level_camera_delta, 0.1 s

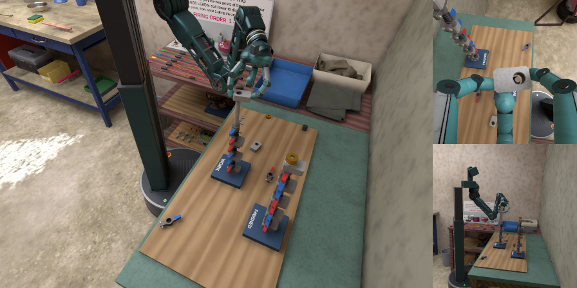R 100 446 621, -23 79 -57, -70 27 66, 46, tips 0 -25 144, 41 24 155, 19 -11 99. Base. Camera 842, 1 73 68, 100 -2 0

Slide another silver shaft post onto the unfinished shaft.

R500518499500502500485t500504498i490495499m500500500
